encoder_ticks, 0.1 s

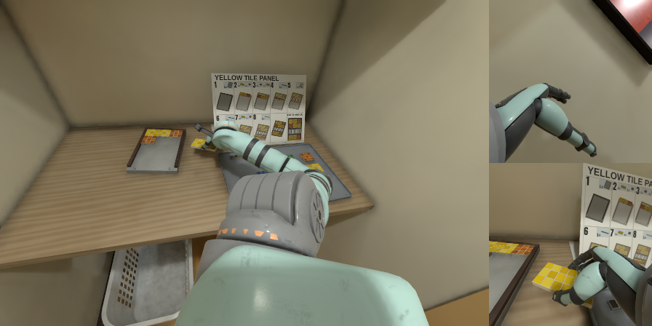R joints -27 48 37 106 43 -69 115, 293 -688 909, 59 -5 -80, -7 -100 1, 29, tips 13 10 104, 13 67 105, 5 37 53. L joints -31 20 -2 130 34 19 58, 347 285 990, 79 -59 17, -55 -80 -25, 81, tips 13 10 103, 18 -89 104, 3 -89 105. Torso joints 266. Base. Head -78 41. Camera 59 -84 1401, 9 -74 -67, -97 -21 10
1744,2590,2467,3253,2534,1262,3359,29,13,10,104,13,67,105,5,37,53,1693,2277,2027,3524,2433,2264,2709,81,13,10,103,18,-89,104,3,-89,105,266,0,0,2048,1161,2514

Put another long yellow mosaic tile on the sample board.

1814,2650,2403,3163,2562,1336,3281,15,15,24,102,13,53,103,5,38,52,1693,2278,2026,3521,2432,2267,2709,81,13,10,103,18,-89,104,3,-89,105,268,0,0,2048,1162,2515
